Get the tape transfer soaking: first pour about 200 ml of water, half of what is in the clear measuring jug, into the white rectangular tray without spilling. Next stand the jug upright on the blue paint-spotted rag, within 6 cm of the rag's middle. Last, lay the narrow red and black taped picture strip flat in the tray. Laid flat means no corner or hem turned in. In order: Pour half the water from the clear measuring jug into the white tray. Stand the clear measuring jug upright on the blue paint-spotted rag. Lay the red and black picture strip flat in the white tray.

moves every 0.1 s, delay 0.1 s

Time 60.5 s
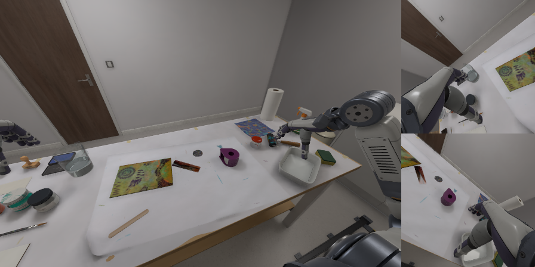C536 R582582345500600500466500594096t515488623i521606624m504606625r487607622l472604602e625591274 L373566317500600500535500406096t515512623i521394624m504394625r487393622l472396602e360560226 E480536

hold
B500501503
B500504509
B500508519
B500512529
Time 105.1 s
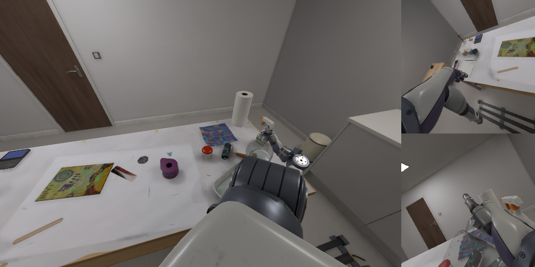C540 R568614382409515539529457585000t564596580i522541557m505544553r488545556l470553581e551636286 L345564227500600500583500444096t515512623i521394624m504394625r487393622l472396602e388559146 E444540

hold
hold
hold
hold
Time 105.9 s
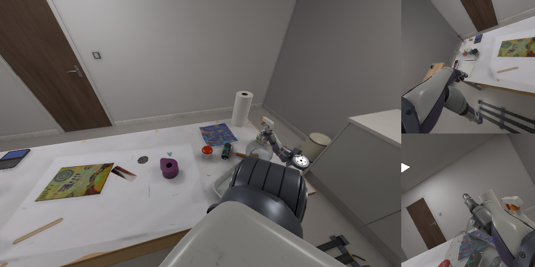C540 R568614382409515539529455584000t564596580i522541557m505544553r488545556l470553581e550636286 L345564227500600500583500444096t515512623i521394624m504394625r487393622l472396602e387559146 E444540

R498498497504501497500
R497498497506501497500
R497498496507501496500
R496498496507501496500
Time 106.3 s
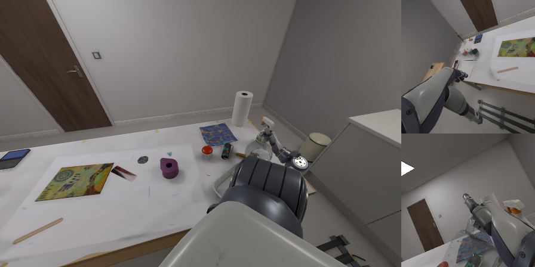C540 R567613381410515542529447580000t564596580i522541557m505544553r488545556l470553581e548637286 L345564227500600500583500444096t515512623i521394624m504394625r487393622l472396602e387559146 E444540

R496498496506501495500
R496499495507501496500
R496499495507501496500
R495499495507502496500
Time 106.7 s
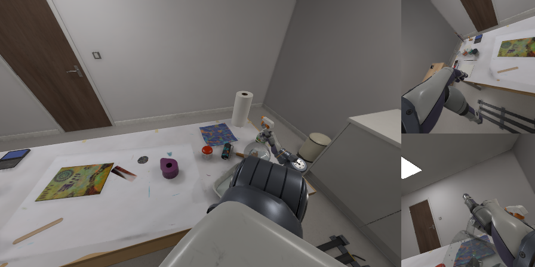C540 R566613379412515545527438573000t564596580i522541557m505544553r488545556l470553581e545638286 L345564227500600500583500444096t515512623i521394624m504394625r487393622l472396602e387559146 E444540

R495499495507502495500
R495499494507502495500
R495499494507501495500
R495500494506500495500
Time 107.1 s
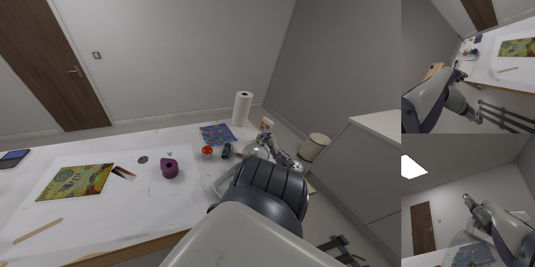C540 R564613377414515549525429566000t564596580i522542557m505544553r488545556l470553581e541639286 L345564227500600500583500444096t515512623i521394624m504394625r487393622l472396602e388559146 E444540

R496500494505499495500
R496500494505500495500
R496500495504500496500
R496500495504500496500
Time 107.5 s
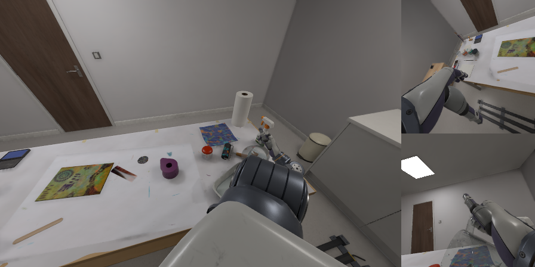C540 R562614375415517550520423560000t564596580i522542557m505544553r488545556l470553581e540639285 L345564227500600500583500444096t515512623i521394624m504394625r487393622l472396602e387559146 E444540

R496500495503499496500
R497500496503500497500
R498500497502500497500
R498500497502500497500
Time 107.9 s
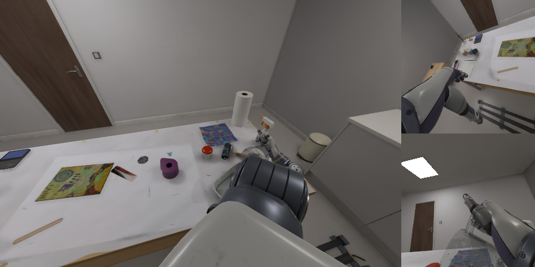C540 R561614374416518551517419557000t564596580i522542557m505544553r488544556l470553581e539639285 L345564227500600500583500444096t515512623i521394624m504394625r487393622l472396602e388559146 E444540

R498500497502500497500
R498500497502500498500
R498500497502500498500
R498499497
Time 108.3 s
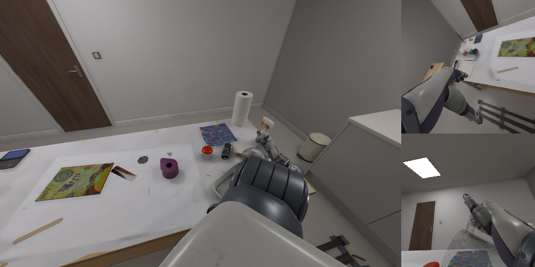C540 R560614373416518551515417554000t564596580i522542557m505544553r488545556l470553581e538639285 L345564227500600500583500444096t515512623i521394624m504394625r487393622l472396602e388559146 E444540

R498499497501500498500
R498499498502500498500
R498500498502500497500
R499500498
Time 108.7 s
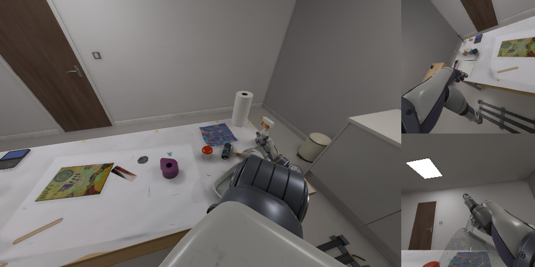C540 R559614372417518552514416552000t564596580i522542557m505544553r488544556l470553581e537639285 L345564227500600500583500444096t515512623i521394624m504394625r487393622l472396602e388559146 E444540

R499500498501500498500
R499500498501500498500
R498500498501499498500
R498499498501499498500
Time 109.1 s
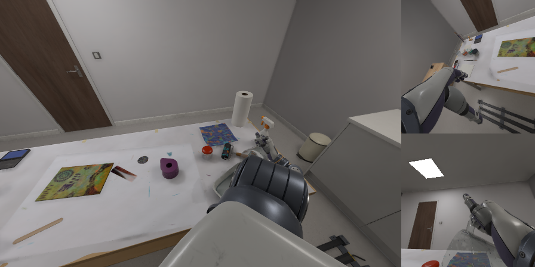C540 R559615371417519552512415551000t564596580i522542557m505544553r488544556l470553581e537639284 L345564227500600500583500444096t515512623i521394624m504394625r487393622l472396602e388559146 E444540

R499499498
R500499500
R502499501498501501500
R503498504496500502500
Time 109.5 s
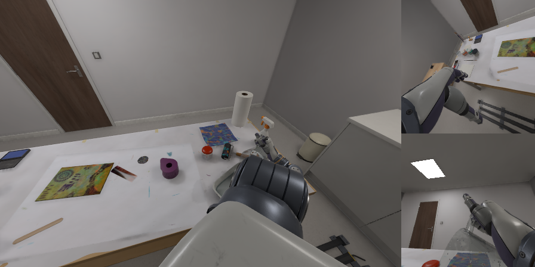C540 R559615371417519552512414550000t564596580i522542557m505544553r488545556l470553581e537639284 L345564227500600500583500444096t515512623i521394624m504394625r487393622l472396602e388559146 E444540

R505498505494500504500
R507497508493500505500
R508497509492500506500
R508497510491500507500
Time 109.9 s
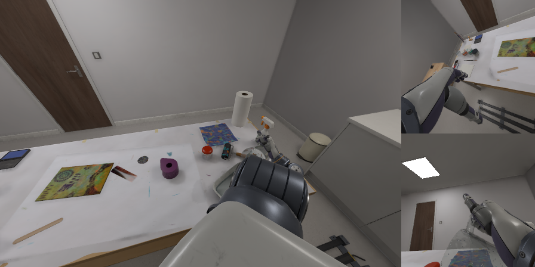C540 R561614374415517550518421558000t564596580i522542557m505544553r488544556l470553581e539639285 L345564227500600500583500444096t515512623i521394624m504394625r487393622l472396602e388559146 E444540

R508497510490500507500
R508498510489501507500
R508498509489501507500
R508499508489500508500
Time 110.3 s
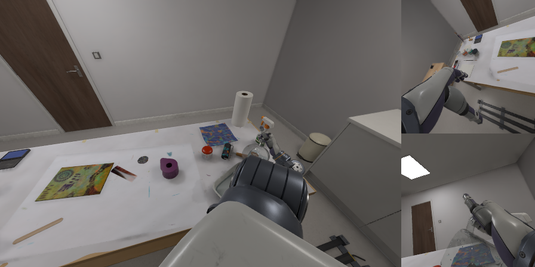C540 R565613378414515548527432568000t564596580i522542557m505544553r488545556l470553581e542638286 L345564227500600500583500444096t515512623i521394624m504394625r487393622l472396602e388559146 E444540

R507499508490500508500
R506500507491500507500
R504500506492501505500
R504500505493501504500
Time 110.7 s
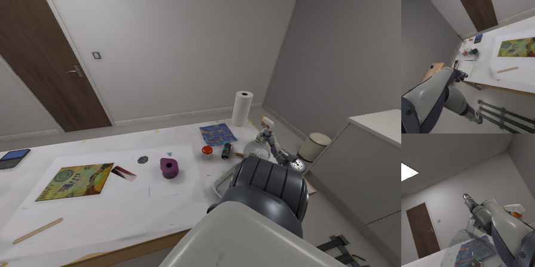C540 R567613381412512546533444576000t564596580i522542557m505544553r488545556l470553581e545638286 L345564227500600500583500444096t515512623i521394624m504394625r487393622l472396602e387559146 E444540

R503500503494500504500
R502500502496500503500
hold
R500499500
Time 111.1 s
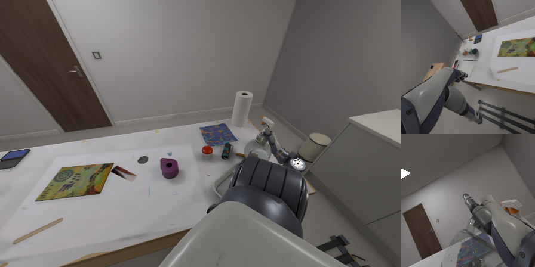C540 R568613382412510546536450579000t564596580i522542557m505544553r488545556l470553581e546638286 L345564227500600500583500444096t515512623i521394624m504394625r487393622l472396602e387559146 E444540

R500499500499500500500
hold
hold
R498498502498500500500
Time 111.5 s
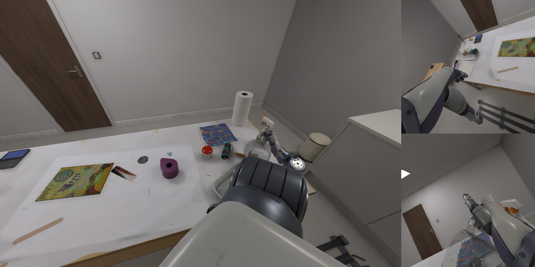C540 R568613382412510546536450579000t564596580i522542557m505544553r488545556l470553581e546638286 L345564227500600500583500444096t515512623i521394624m504394625r487393622l472396602e388559146 E444540

R496496506497501501500
R491493512495501503500e494501506
R487491518494502505500e493501509
R482487526491502506500
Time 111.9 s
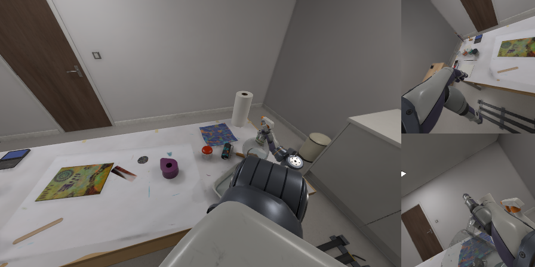C540 R565611387412508546539456581000t564596580i522542557m505544553r488545556l470553581e544638288 L345564227500600500583500444096t515512623i521394624m504394625r487393622l472396602e387559146 E444540

R480486532489503508500
R478485537488504509500
R478488540488505510500
R479490543489506509500
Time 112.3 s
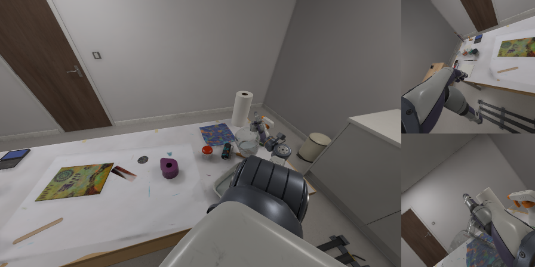C540 R556606402413505550547474585000t564596580i522542557m505544553r488545556l470553581e542637294 L345564227500600500583500444096t515512623i521394624m504394625r487393622l472396602e387559146 E444540

R481492544490506509500
R483495546490507509500e487494530
R485499547490508509500
R487502548491508508500
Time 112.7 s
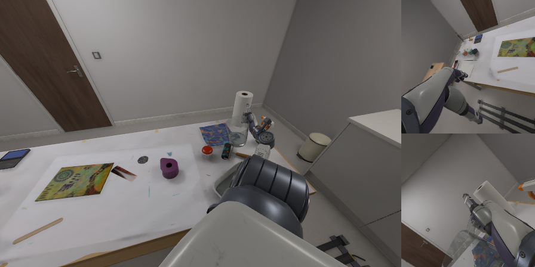C540 R550604420418500557556492582000t564596580i522542557m505544553r488545556l470553581e538635305 L345564227500600500583500444096t515512623i521394624m504394625r487393622l472396602e387559146 E444540

R488505548492508508500
R490506549493509508500
R491508550493510508500
R491509549493509507500
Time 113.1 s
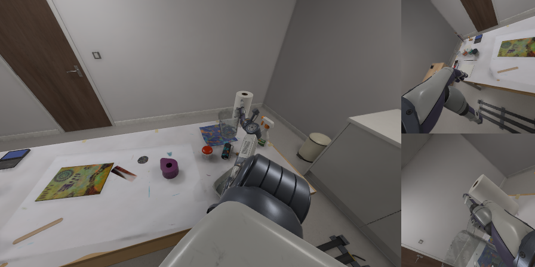C540 R546606440425497566566506575000t564596580i522542557m505544553r488545556l470553581e532630318 L345564227500600500583500444096t515512623i521394624m504394625r487393622l472396602e387559146 E444540

R491511548493509507500
R492516543494508506500
R493522537494507505500
R496529525495505504500
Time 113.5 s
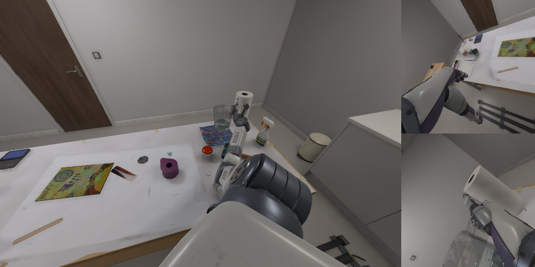C540 R543612458432495574572517567000t564596580i522542557m505544553r488545556l470553581e527622330 L345564227500600500583500444096t515512623i521394624m504394625r487393622l472396602e388559146 E444540

R498532515497503503500
R499534506498502501500
R500531502e503498502
R500527500
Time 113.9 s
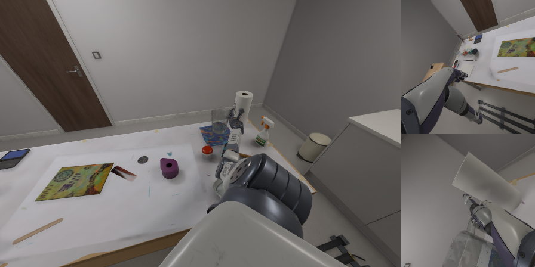C540 R542625462435496576574519565000t564596580i522541557m505544553r488545556l470553581e528620332 L345564227500600500583500444096t515512623i521394624m504394625r487393622l472396602e387559146 E444540

R500521500
R500515500
R500509500
R500504500499500501500
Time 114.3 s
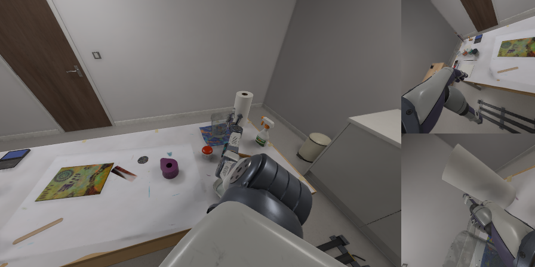C540 R542632462435496576574519565000t564596580i522541557m505544553r488545556l470553581e529620333 L345564227500600500583500444096t515512623i521394624m504394625r487393622l472396602e388559145 E444540

hold
R500500500498500501500
hold
hold
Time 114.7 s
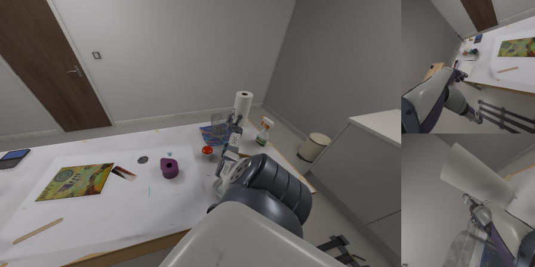C540 R542632462435496576574520564000t564596580i522541557m505544553r488545556l470553581e529620333 L345564227500600500583500444096t515512623i521394624m504394625r487393622l472396602e388559145 E444540

hold
hold
R500500501
hold
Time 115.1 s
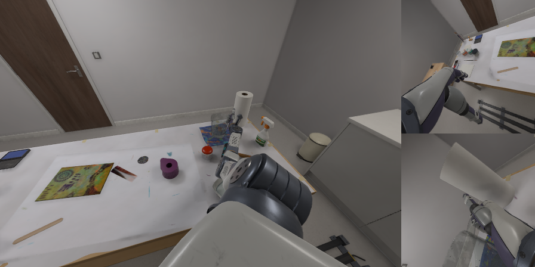C540 R542632462435496576574520564000t564596580i522541557m505544553r488545556l470553581e529620333 L345564227500600500583500444096t515512623i521394624m504394625r487393622l472396602e388559146 E444540

R500500501
hold
hold
hold
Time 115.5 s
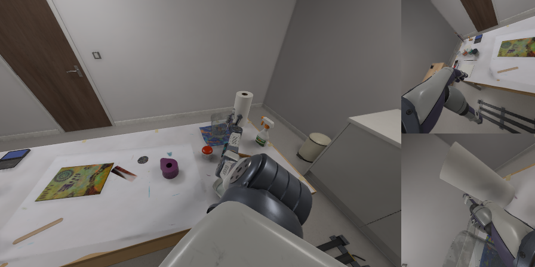C540 R542632463435496576574520564000t564596580i522541557m505544553r488545556l470553581e529620333 L345564227500600500583500444096t515512623i521394624m504394625r487393622l472396602e388559146 E444540

R500500500500500501500
hold
R500501501501500500500
R500502501503501500500
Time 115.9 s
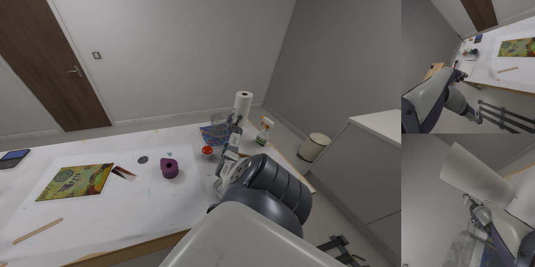C540 R542632463435494576574519565000t564596580i522541557m505544553r488545556l470553581e528619334 L345564227500600500583500444096t515512623i521394624m504394625r487393622l472396602e388559146 E444540

R500503501504501500500
R499503501504501500500
R499504501504501499500
R499505501
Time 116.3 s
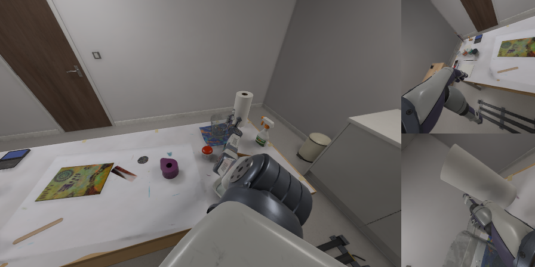C540 R542634463436490576575514565000t564596580i522541557m505544553r488545556l470553581e526617336 L345564227500600500583500444096t515512623i521394624m504394625r487393622l472396602e388559145 E444540

R500505500
R500505500
R500505500499500501500
R500499500
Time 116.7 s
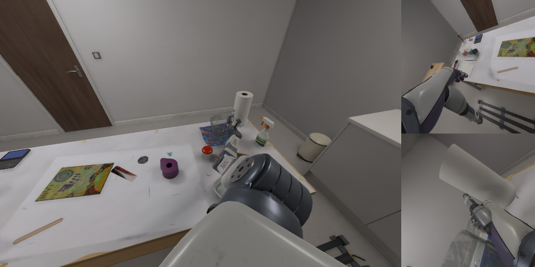C540 R542635463436489576575513565000t564596580i522542557m505544553r488545556l470553581e526616338 L345564227500600500583500444096t515512623i521394624m504394625r487393622l472396602e388559146 E444540

hold
hold
hold
hold
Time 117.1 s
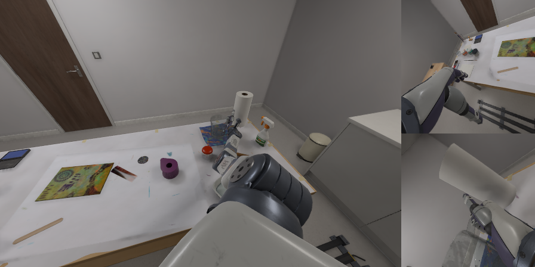C540 R542635463436490576575514565000t564596580i522542557m505544553r488545556l470553581e526616337 L345564227500600500583500444096t515512623i521394624m504394625r487393622l472396602e388559145 E444540

hold
Ri500501498
R499501500501500500500i500500504m500498505r500499504l500501501
Ri500506525m500502528r500503526l500507505
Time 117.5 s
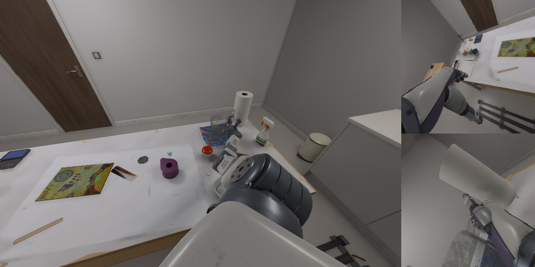C540 R542635463436489576575513565000t564596580i522541557m505544554r488545557l470553581e526616337 L345564227500600500583500444096t515512623i521394624m504394625r487393622l472396602e388559146 E444540

Ri500528544m500523551r499522543l499512508
Ri501537541m500538550r499530541
Ri501538525l499508504
Ri501518507l499506503
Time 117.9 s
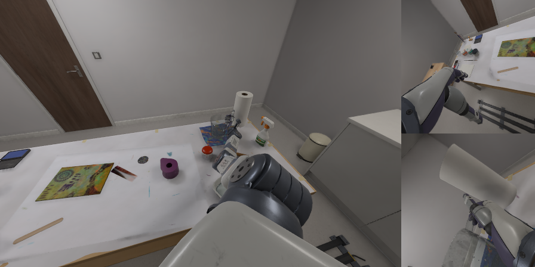C540 R542635463436489576575513565000t564596580i523574604m505573609r487569602l469565589e526616338 L345564227500600500583500444096t515512623i521394624m504394625r487393622l472396602e388559146 E444540

Ri500507501m500511502r500509503l499504502
hold
Rr500505502
Ri501500500
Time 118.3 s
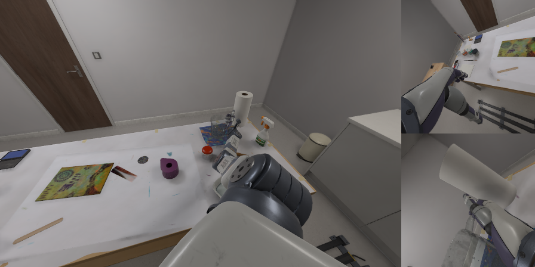C540 R542635463436489576575513565000t564596580i523581605m505584611r487578605l468568591e526616338 L345564227500600500583500444096t515512623i521394624m504394625r487393622l472396602e388559146 E444540

Ri500499500
hold
hold
R503499499
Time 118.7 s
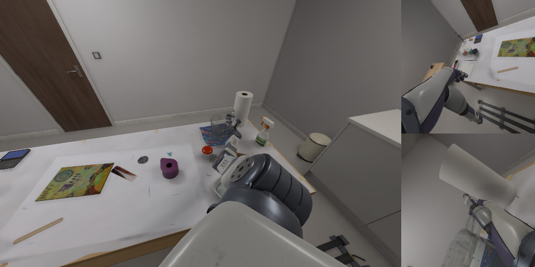C540 R542635463436489576575513565000t564596580i523580605m505584611r487578606l468568591e526616337 L345564227500600500583500444096t515512623i521394624m504394625r487393622l472396602e388559146 E444540

R507498498
R514496495
R520492492
R524482487
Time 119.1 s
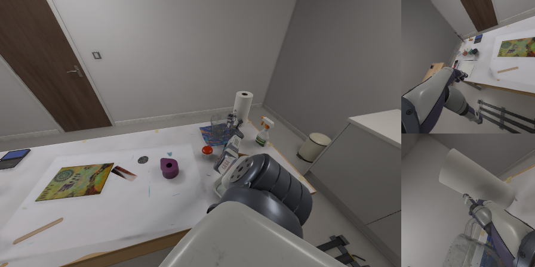C540 R547633461436489576575513565000t564596580i523580605m505584611r487578606l468568591e529618335 L345564227500600500583500444096t515512623i521394624m504394625r487393622l472396602e388559146 E444540

R524470482
R517457479500499498500
R508450477501497497500
R494447479502495495500e509511482
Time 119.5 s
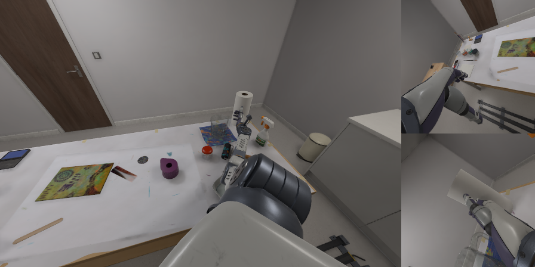C540 R553618454435491575575511566000t564596580i523580605m505584611r487578606l468568591e535625325 L345564227500600500583500444096t515512623i521394624m504394625r487393622l472396602e388559146 E444540

R483449480502493493500e501507488
R476452483502492491500
R475458485502492491500
R480468489502494493500
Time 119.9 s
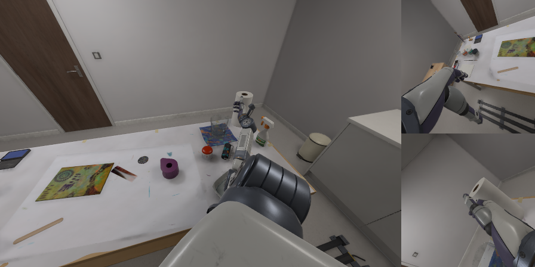C540 R545599446427497568568501573000t564596580i523580605m505584611r487578606l468568591e536628322 L345564227500600500583500444096t515512623i521394624m504394625r487393622l472396602e388559146 E444540

R487478493502495495500
R494490497
hold
R499501500500500500500
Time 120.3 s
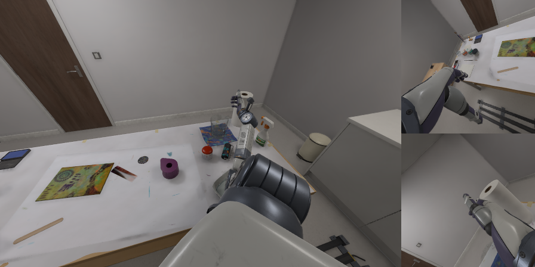C540 R541594444424499565565497576000t564596580i523580605m505584611r487578606l468568591e537627322 L345564227500600500583500444096t515512623i521394624m504394625r487393622l472396602e388559146 E444540

hold
R500500500
Rt503497501i500501502
Rt512479513i500506511m500503503r500495499l500499500
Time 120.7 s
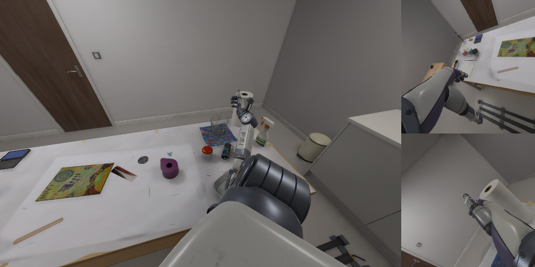C540 R541594444424499565565497576000t564596580i523580605m505584611r487578606l468568591e537627322 L345564227500600500583500444096t515512623i521394624m504394625r487393622l472396602e388559146 E444540

Rt507448532i500516519m500509509r501480491l501493497
Rt480420542i501526515m501517512r502467475l506478487
Rt443413531i501518508m501517510r503469465l509473478
Ri501507501m501510505r502481471l512481475
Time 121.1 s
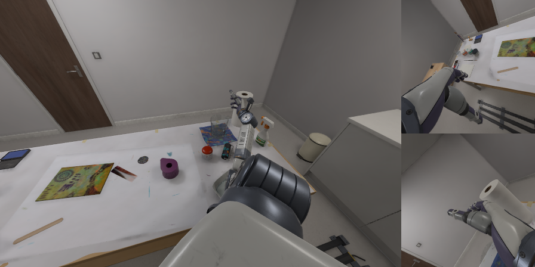C540 R541594444424499565565497576067t553522624i523606624m506601623r489547583l471547580e537627322 L345564227500600500583500444096t515512623i521394624m504394625r487393622l472396602e388559146 E444540

Rt465466499m500506502l508492481
Rt486487497r500498493
Rl501499495
R497501499500499499500i500501500
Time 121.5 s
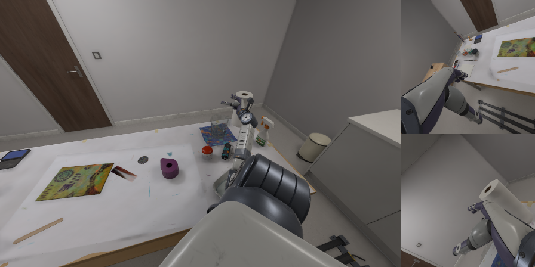C540 R541594444424499565565497576096t516488623i524605624m506607625r490540566l479539561e537627322 L345564227500600500583500444096t515512623i521394624m504394625r487393622l472396602e388559146 E444540

R491502497500498497500
R481505493501495494500
R468508489502492491500
R458511486503490488500
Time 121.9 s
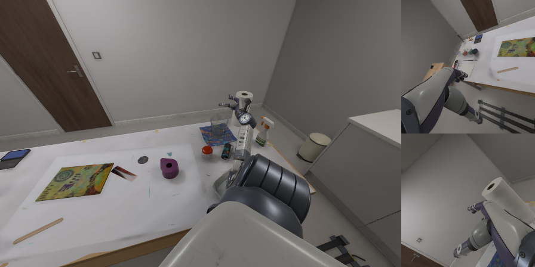C540 R534596441421505560560491580096t515488623i524606624m506607625r490540566l479539560e537629319 L345564227500600500583500444096t515512623i521394624m504394625r487393622l472396602e388559146 E444540

R451513484503489486500
R448514483503488484500
R447513482503487484500
R448514481503487485500
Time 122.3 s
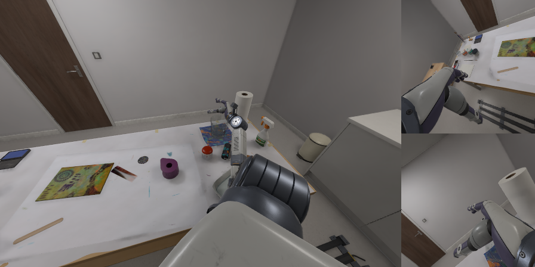C540 R513602434414520548543477587096t515488623i524605624m506607625r490540566l479539560e538631314 L345564227500600500583500444096t515512623i521394624m504394625r487393622l472396602e388559146 E444540

R448513480503487485500
R448514480503487484500
R448513480504487484500e499501498
R449513479504487484500e498501499
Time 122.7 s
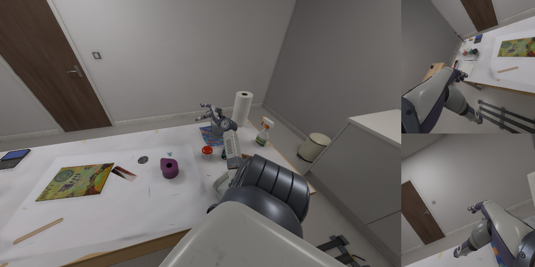C540 R492608425413537534521466592096t515488623i524605624m506607625r490540566l479539560e539632312 L345564227500600500583500444096t515512623i521394624m504394625r487393622l472396602e388559146 E444540

R449513478503487485500
R448513477503487485500
R449513477503487485500
R449513476503487485500
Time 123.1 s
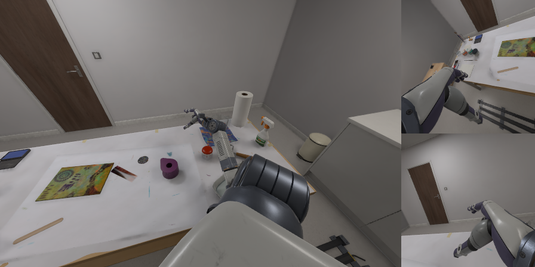C540 R471614416418554520496459591096t515488623i524605624m506607625r490540566l479539560e537632313 L345564227500600500583500444096t515512623i521394624m504394625r487393622l472396602e388559146 E444540

R450513475503488485500
R449513473503488484500
R450513472503488485500
R450513471503488485500
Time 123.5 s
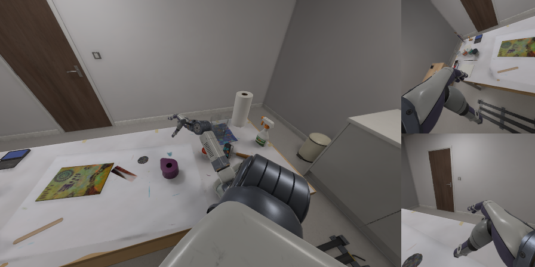C540 R449621403431572509469459586096t515488623i524605624m506607625r490540566l479539560e533631316 L345564227500600500583500444096t515512623i521394624m504394625r487393622l472396602e388559146 E444540

R450514470503488485500
R451513469503488485500e477497507
R452513468503488486500e474497506
R453513466503488486500
